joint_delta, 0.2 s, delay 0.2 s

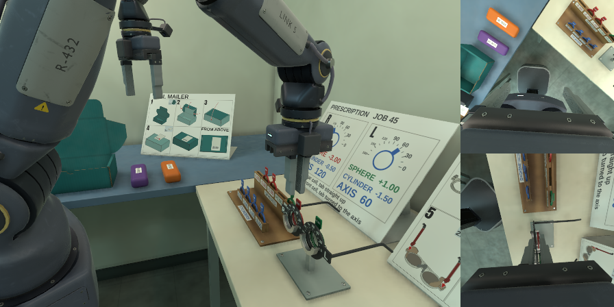R joints 36 23 21 90 -30 65 -61, 452 -403 163, 0 0 -100, 84 -54 0, 10. L joints -47 27 -3 82 -13 86 47, 377 -28 327, 0 0 -100, 0 -100 0, 110. Torso joints 522. Base. Camera 25 -614 383, 71 63 -31, 66 -75 -1

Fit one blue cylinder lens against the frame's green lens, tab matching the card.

R396551521476470527630510 B500500500
